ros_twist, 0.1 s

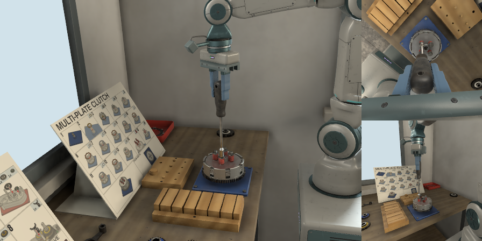R 399 90 1106, -1 -1 -100, 77 -64 0, 31. Base. Camera 230 1056 1402, 27 -90 -35, -96 -26 -6

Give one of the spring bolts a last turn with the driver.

twist: {linear: {x: 0.000, y: 0.000, z: 0.000}, angular: {x: -0.01, y: 0.02, z: -0.72}}
gripper: {position: 0.021}
cmd_vel: {linear: {x: 0.000, y: 0.000}, angular: {z: 0.00}}
